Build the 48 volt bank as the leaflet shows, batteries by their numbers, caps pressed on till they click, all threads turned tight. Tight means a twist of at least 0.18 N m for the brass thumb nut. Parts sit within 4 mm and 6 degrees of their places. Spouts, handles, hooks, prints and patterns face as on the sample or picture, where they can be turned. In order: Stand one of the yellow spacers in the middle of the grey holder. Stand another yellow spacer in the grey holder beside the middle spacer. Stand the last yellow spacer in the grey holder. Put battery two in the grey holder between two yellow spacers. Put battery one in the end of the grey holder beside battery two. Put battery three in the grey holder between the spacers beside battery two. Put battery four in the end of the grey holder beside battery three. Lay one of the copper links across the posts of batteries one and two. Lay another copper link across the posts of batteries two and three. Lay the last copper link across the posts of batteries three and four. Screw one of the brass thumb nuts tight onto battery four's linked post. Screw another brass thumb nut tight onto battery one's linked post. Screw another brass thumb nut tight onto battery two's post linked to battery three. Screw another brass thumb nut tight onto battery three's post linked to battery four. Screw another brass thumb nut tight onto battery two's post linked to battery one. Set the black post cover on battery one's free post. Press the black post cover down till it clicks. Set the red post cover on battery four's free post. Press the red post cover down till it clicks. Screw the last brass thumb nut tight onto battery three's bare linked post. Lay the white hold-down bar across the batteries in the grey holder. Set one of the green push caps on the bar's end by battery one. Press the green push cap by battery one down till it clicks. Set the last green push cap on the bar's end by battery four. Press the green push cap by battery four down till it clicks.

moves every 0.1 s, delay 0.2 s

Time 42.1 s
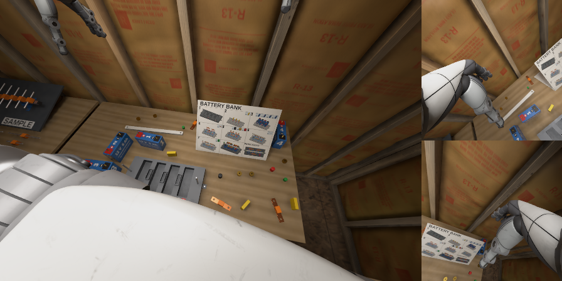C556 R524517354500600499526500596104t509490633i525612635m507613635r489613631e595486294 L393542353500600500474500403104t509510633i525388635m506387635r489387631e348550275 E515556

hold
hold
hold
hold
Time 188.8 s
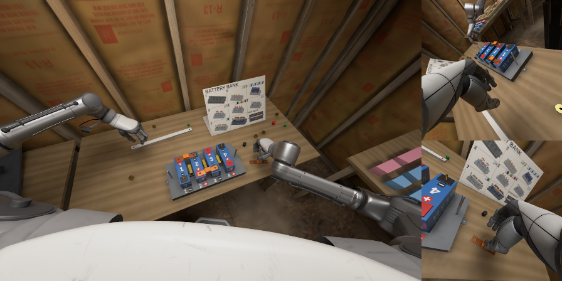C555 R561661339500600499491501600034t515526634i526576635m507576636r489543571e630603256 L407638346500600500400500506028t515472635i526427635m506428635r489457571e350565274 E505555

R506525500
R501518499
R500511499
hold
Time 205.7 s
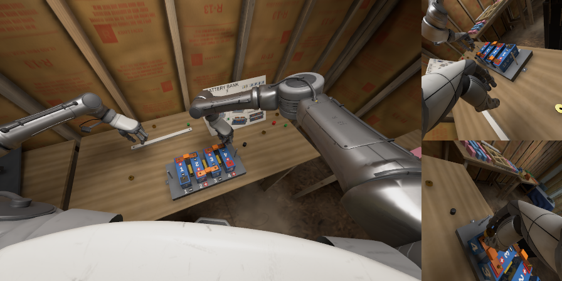C555 R513647353500600500581500442018t516534634i525568635m506566635r489547560e557559328 L407638346500600500400500506028t515472635i526427635m506428635r489457571e350565273 E505555

R502506499t497510497
Rt497510497
Rt497510497
Rt497510497
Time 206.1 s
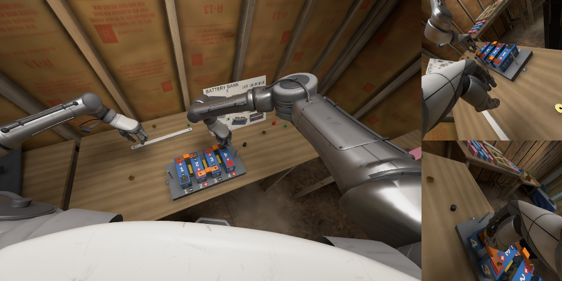C555 R512650353500600500582500442018t516534634i525568635m506566635r489547560e556560328 L408638346500600500400500506028t515472635i526427635m506428635r489457571e350565273 E505555

Rt497510497
Rt497510497
Rt497510497
Rt497510497
Rt497509497
Rt497509497
R501499498t496510497
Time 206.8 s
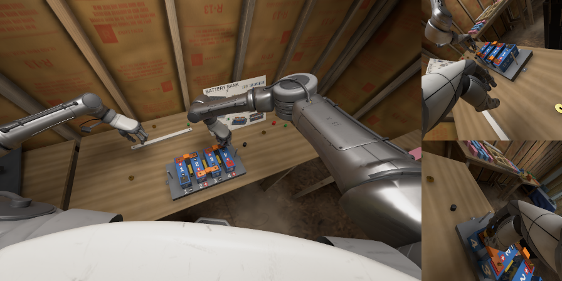C555 R512650353500600500582500442018t516533634i525568635m506566635r489547560e556560328 L407638346500600500400500506028t515472635i526427635m506428635r489457571e350565273 E505555

R501501496t496510498
R502503495t496510498
R502505496t496510497
R501506498t496510497
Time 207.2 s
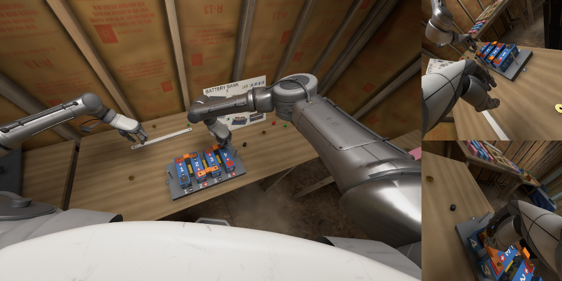C555 R512651352500600500582500442018t516533634i525568635m506566635r489547560e556560328 L407638346500600500400500506028t515472635i526427635m506428635r489457571e350565273 E505555

R501508498t496510497
R501509499t496510497
R501506499t496510497
Rt496510497
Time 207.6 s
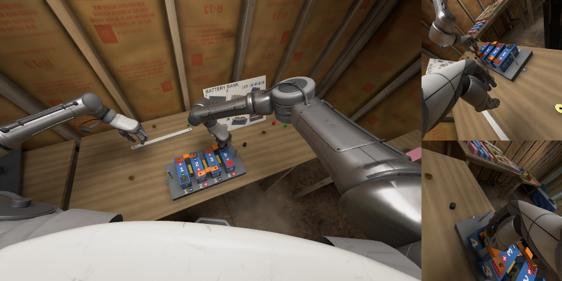C555 R512655352500600500582500442018t516533634i525568635m506566635r489547560e555563327 L407638346500600500400500506028t515472635i526427635m506428635r489457571e350565273 E505555

Rt496510497
Rt496510497
Rt496510497
Rt496510497
Rt496510497
Rt496510497
Rt496510497
Rt496510497
R501500498500503500500t496513496i499493498m500497498
R501500498500522500500t496517495i499491498m500495498
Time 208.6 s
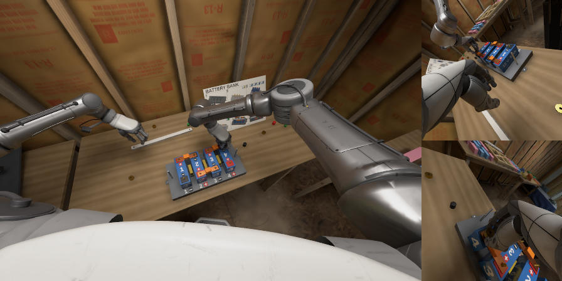C555 R512655352500600500582500442018t516533634i525567635m506565635r489547560e555563327 L408638346500600500400500506028t515472635i526427635m506428635r489457571e350565273 E505555

R501500499500542500500t496517495e503509498
R501500499500553500500t496517494i499491497m500495498
R501500499500555501500t496518494
R502500499500555501500t496517495e530507496
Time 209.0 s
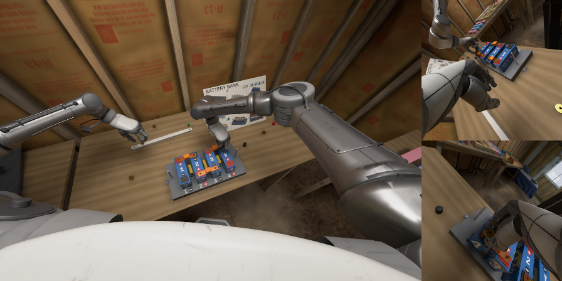C555 R512655352501600500553500415017t516533634i526567635m507565634r489547560e557565327 L408638346500600500400500506028t515472635i526427635m506428635r489457571e351565273 E505555

R502499499500555501500t496518494
R502499499500555501500t496518495e542501494
R502500499500556501500t496518495
R501500499500556501500t496518495
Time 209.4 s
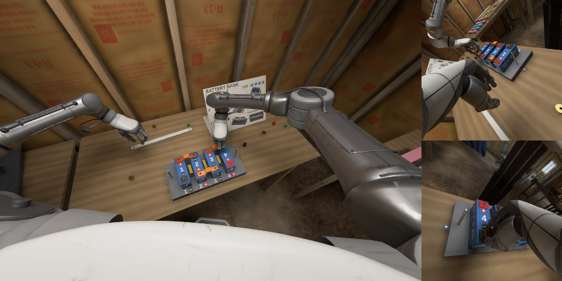C555 R512655352501600500477500403017t516533634i526567635m507565634r489547560e569567325 L407638346500600500400500506028t515472635i526427635m506428635r489457571e350565273 E505555

R501501500501556501500t496519494e549495486
R502502500501556500500t496519494m499497500
R502501500501554500500t496519494e534477491
R501501499501544501500t496518494e517468499
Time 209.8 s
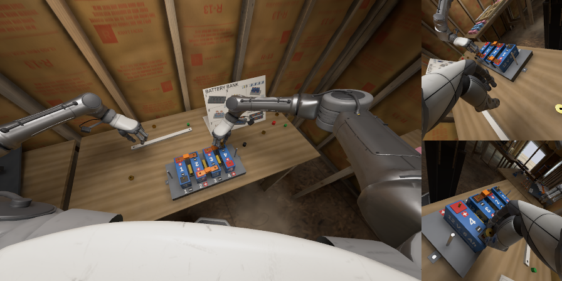C555 R511655353501600500415500448016t516533634i526567635m507564633r489547560e589566321 L407638346500600500400500506028t515472635i526427635m506428635r489457571e350565273 E505555

R501501499501533501500t496518494m500496499
R501500498501526501500t496518494m500495498e508488498
R500500497500524501500t496517494e522525484
R500500496500529501500t496517494
